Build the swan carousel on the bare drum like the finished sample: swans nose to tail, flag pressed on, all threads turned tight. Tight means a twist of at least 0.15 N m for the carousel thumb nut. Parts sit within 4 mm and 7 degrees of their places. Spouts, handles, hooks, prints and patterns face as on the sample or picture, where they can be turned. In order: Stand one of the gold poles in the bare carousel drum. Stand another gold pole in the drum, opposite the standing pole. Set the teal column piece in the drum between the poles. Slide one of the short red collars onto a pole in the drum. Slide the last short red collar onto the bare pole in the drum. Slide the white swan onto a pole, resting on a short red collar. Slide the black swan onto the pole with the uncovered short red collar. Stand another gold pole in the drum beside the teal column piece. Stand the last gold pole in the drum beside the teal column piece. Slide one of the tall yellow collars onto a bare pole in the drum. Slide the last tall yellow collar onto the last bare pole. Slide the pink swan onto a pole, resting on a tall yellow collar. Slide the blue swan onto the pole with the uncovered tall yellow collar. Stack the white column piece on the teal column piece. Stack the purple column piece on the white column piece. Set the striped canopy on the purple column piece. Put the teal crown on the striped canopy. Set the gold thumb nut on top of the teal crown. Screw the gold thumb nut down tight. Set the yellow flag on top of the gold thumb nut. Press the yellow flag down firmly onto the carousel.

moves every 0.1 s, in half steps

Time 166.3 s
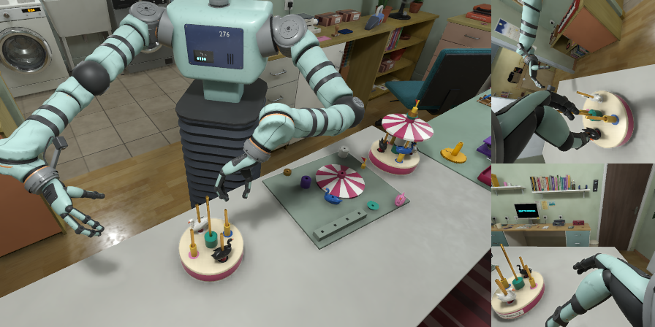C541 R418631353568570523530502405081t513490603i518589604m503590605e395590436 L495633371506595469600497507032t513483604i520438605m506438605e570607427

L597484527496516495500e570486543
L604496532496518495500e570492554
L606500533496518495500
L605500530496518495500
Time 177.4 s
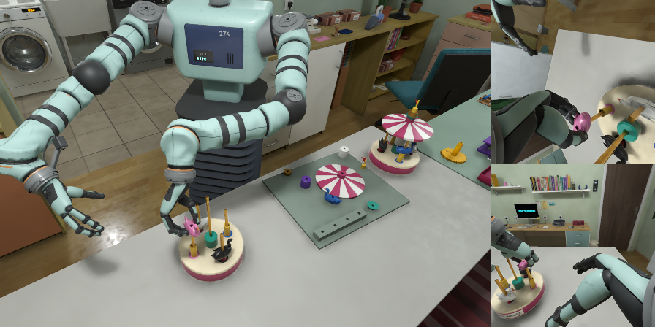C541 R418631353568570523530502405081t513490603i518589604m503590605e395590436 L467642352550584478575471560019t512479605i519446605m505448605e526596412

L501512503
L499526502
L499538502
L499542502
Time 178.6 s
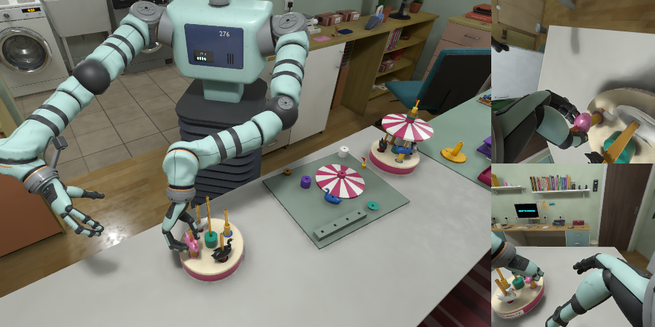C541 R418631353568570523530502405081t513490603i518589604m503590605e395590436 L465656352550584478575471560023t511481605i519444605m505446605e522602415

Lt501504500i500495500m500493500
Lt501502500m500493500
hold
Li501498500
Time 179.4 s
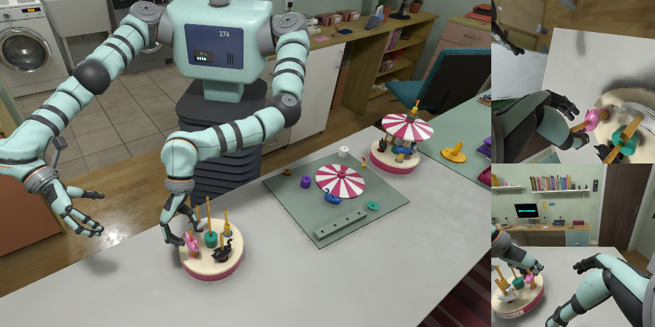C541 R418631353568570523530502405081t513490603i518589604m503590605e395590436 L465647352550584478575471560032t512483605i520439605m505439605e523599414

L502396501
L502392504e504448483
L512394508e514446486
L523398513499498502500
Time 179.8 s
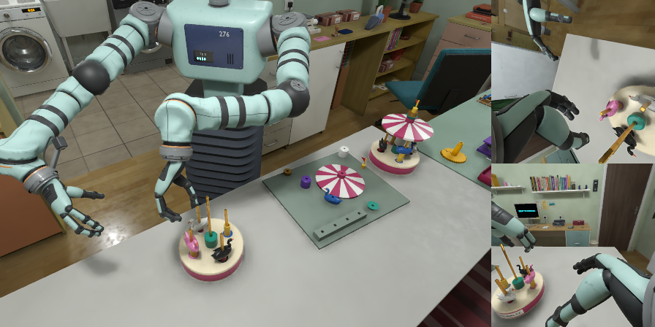C541 R417631353568570523530502405081t513490603i518589604m503590605e395590436 L467624353550584478575472560033t512483605i520438605m505438605e527589410

L542412524498494503500
L566430535498490506500
L585456543498488506500
L593478548496488507500
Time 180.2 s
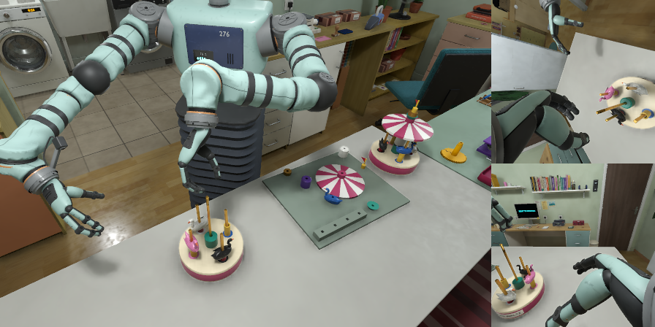C541 R418631353568570523530502405081t513490603i518589604m503590605e395590436 L481611360547586478572477566033t512483605i520438605m505438605e542584410

L596492550496486507500
L598498552496486507500
L595500552496486507500
L595500552497486505500
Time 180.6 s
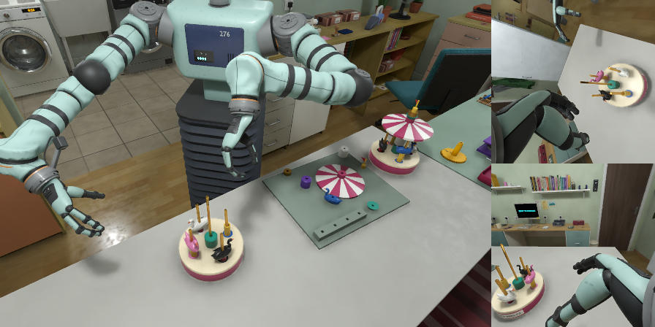C541 R418631353568570523530502405081t513490603i518589604m503590605e395590436 L502611371544587478566485573033t512483605i520438605m505438605e565584416

L593508551497486505500
L592520550496486507500
L585540545497488505500
L577558540497488505500
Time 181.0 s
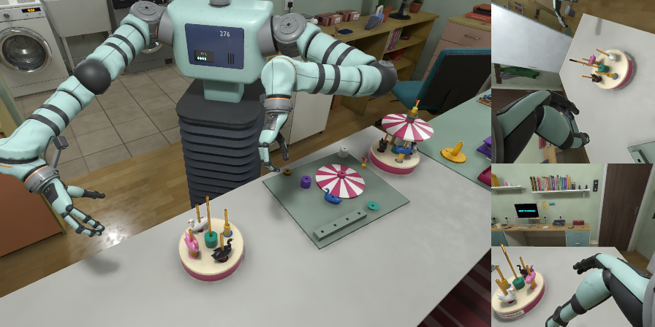C541 R418631353568570523530502405081t513490603i518589604m503590605e395590436 L521617381542588479560490579033t512483605i520438605m505438605e585584430

L571568538497490505500
L566572538496490502500
L566572538496490502500e547516570
L566572538495492504500e543510572
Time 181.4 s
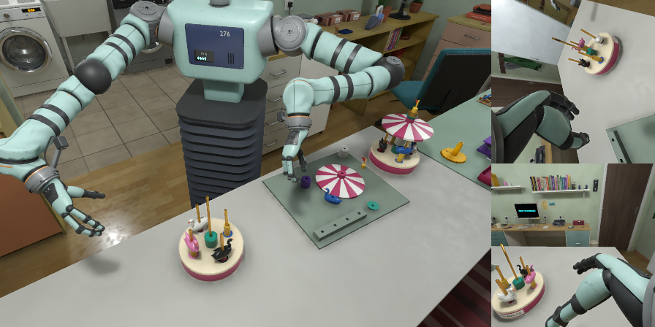C541 R418631353568570523530502405081t513490603i518589604m503590605e396589436 L536634389541589479554495584033t512483605i520438605m505438605e598587446

L565572536495492504500e537498566
L563574535495490504500
L552580530496492502500
L539582524496494502500
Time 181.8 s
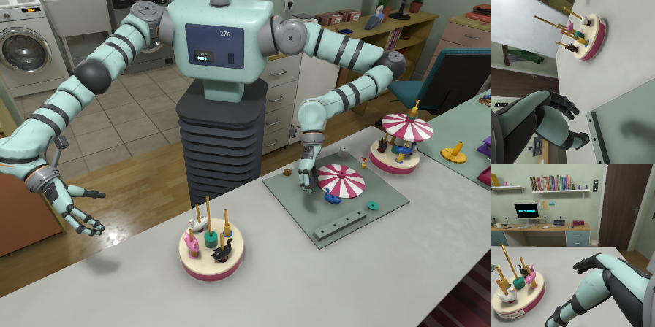C541 R418631354568570522530502405081t513490603i518589604m503590605e395590436 L549652396540589478549499587033t512483605i520438605m505438605e605587459

L522568515
L507548507
L501524503
hold
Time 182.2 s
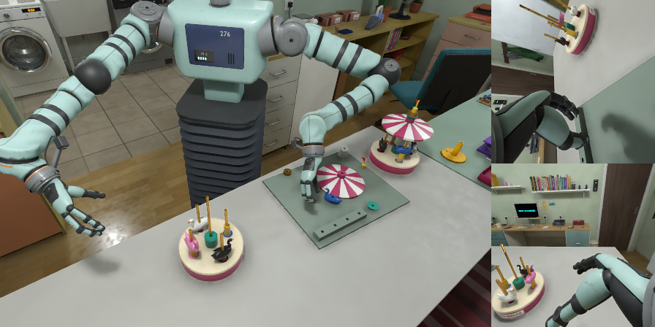C541 R418631353568570523530502405081t513490603i518589604m503590605e395590436 L551661397540589478548500588033t512483605i520438605m505438605e605594463

hold
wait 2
L497496501
L496496499
hold
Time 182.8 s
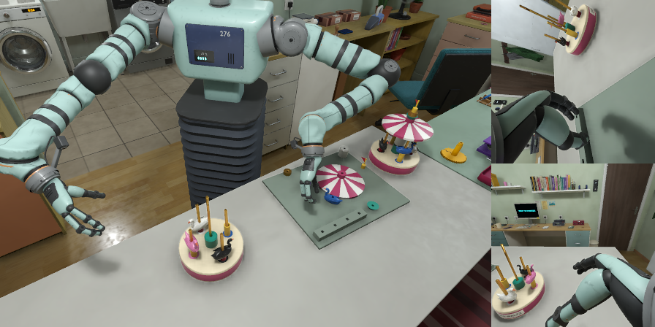C541 R418631354568570523530502405081t513490603i518589604m503590605e395590436 L551661397540589478548500588033t512483605i520438605m505438605e604594463

hold
hold
L506496506501502498500
L515496513503502495500
L535496523505504489500
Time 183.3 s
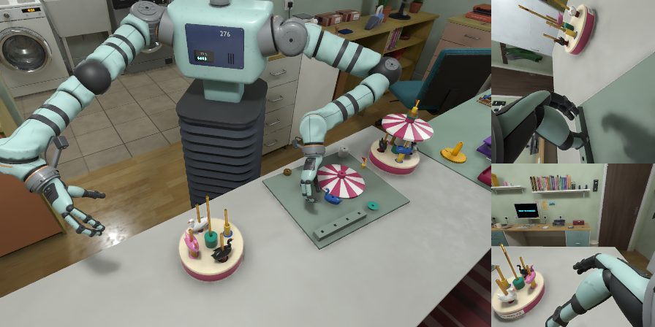C541 R418631354568570523530502405081t513490603i518589604m503590605e395590436 L552661398541589479549498587033t512483605i520438605m505438605e605592463

L554498531507508483500
L562498537509510480500
L562498537509510480500
L546498529506506484500
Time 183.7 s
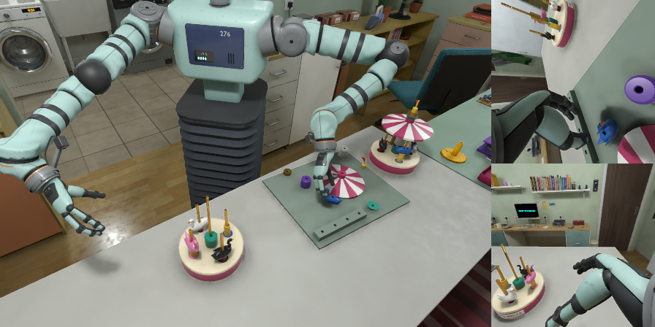C541 R418631354568570523530502405081t513490603i518589604m503590605e395590436 L566661405551583480554486583033t512483605i520438605m505438605e608580467

L527498518504502491500
L510496509
hold
hold
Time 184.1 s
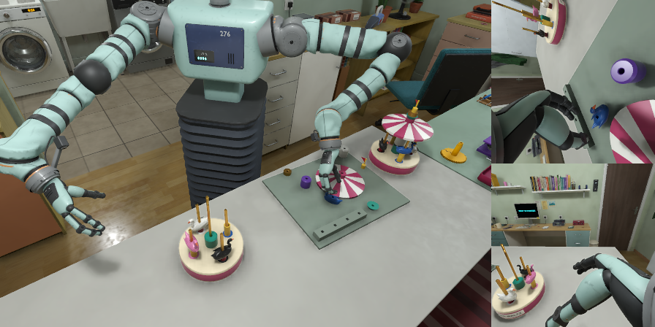C541 R418631354568570523530502405081t513490603i518589604m503590605e395590436 L569661407555582481554482582033t512483605i520438605m505438605e608577468

L503502502
L509506504
L508510506
L503512502
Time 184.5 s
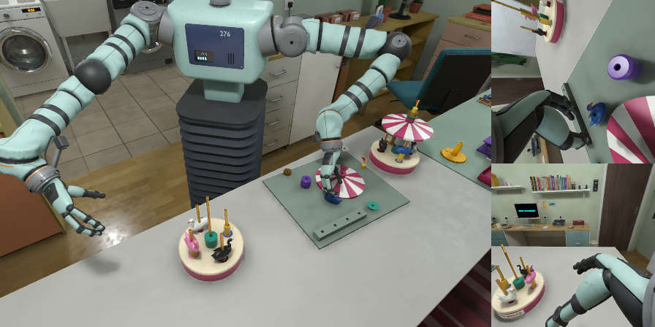C541 R418631354568570523530502405081t513490603i518589604m503590605e395590436 L571663408555582481554482582033t512483605i520438605m505438605e608577468

L499520502
L499528502
L499534502
L498536503t500496500i500502500m500503500
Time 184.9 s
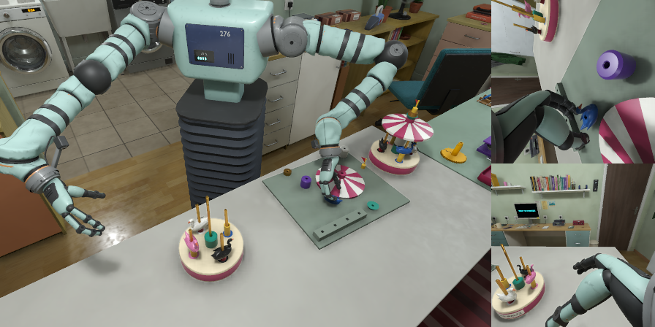C541 R418631354568570523530502405081t513490603i518589604m503590605e395590436 L571669407555582482554482582033t512483605i520438605m505438605e608584469

L498528503t500494500i500504500m500505500
L501518503m500505500
L499510502t500495500i500504501m500505500
Lt500495500i500504501m500505500
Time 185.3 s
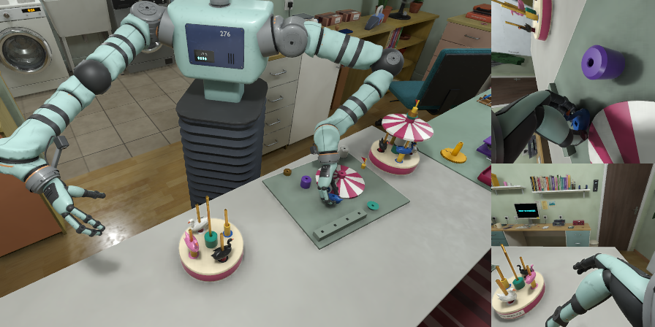C541 R418631354568570522530502405081t513490603i518589604m503590605e395590436 L571675407555582481554483582023t512478605i520442605m505443605e608589469

Lt501500500i500499501m500505500
L501500503i500498500m500505500
hold
Lt500492498i500504499m500501499
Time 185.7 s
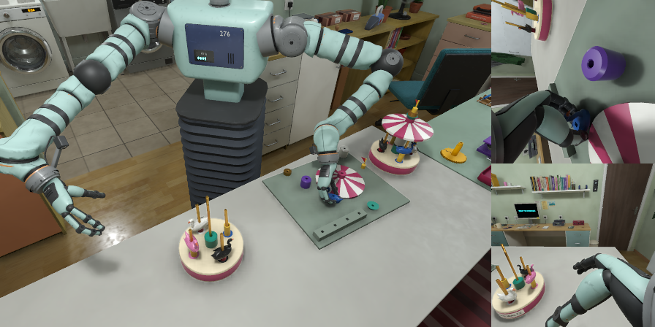C541 R418631354568570522530502405081t513490603i518589604m503590605e395590436 L571675407555582481554483582021t513479605i519443605m505447606e608589470

L501498503t501487497i500506499m500502498
L501486503
L497470501i500506499m500503499
L482444495500502500500t500493499i500505499m500502499
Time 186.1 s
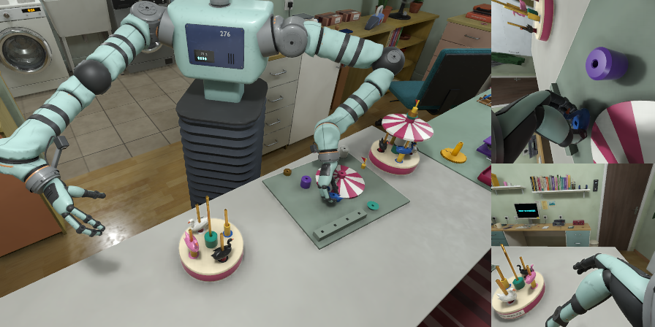C541 R418631354568570523530502405081t513490603i518589604m503590605e395590436 L571672407555582481554483582019t512476604i520443606m505447605e608587469

L465420488500504500500t500494499m500503499
L450414481500506500500
L439418476500506500500t501492498i499506499e489480463
L432422471500508500500e486496459
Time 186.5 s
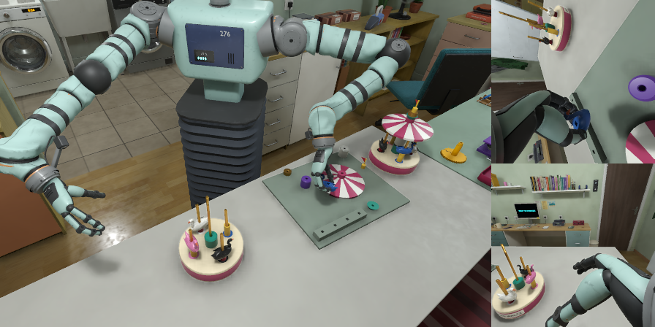C541 R418631354568570522530502405081t513490603i518589604m503590605e395590436 L561655403554582479557483580019t512477605i521443606m505447605e607579464

L432424471500508500500t502490498m500504499
L428430471500508500500t502492498m500503499
L423440467498508499500t502493498
L415460465498510499500m500502499
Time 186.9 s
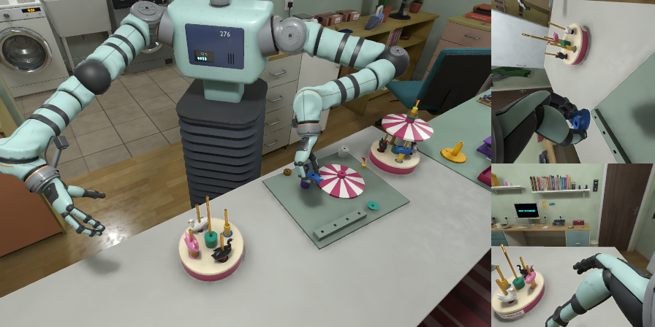C541 R418631354567570522530502405081t513490603i518589604m503590605e395590436 L545640395553582476562482576019t512477605i521443606m505447605e602584453

L408478462499510502500
L404490460499510502500
L404496460500510500500
L403498461500510500500t501492498
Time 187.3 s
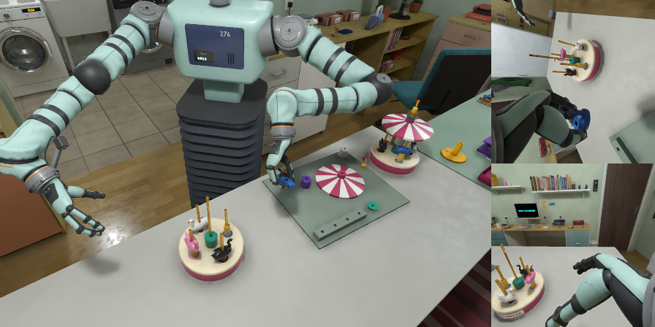C541 R418631353567570522530502405081t513490603i518589604m503590605e395590436 L524638386551582472568482571019t512477604i521444606m506447605e588597437

L403496461499512502500t501491498m500503499
L405496462497512501500t501490498i499506498
L408498462497510501500
L408498462499510502500
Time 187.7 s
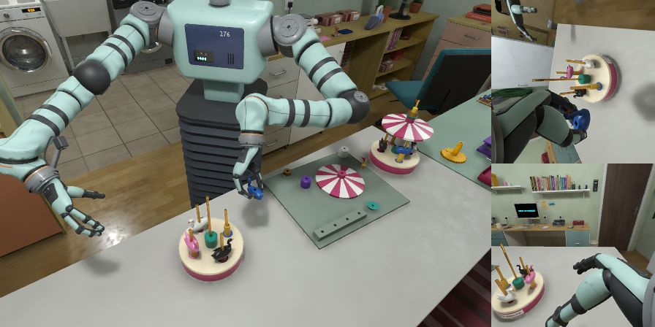C541 R418631353568570522530502405081t513490603i518589604m503590605e395590436 L503638376549581468573482566019t512476605i521444606m506447605e570603425

L412496462499510502500
L432498471499510502500
L456498483
L481498492499502502500
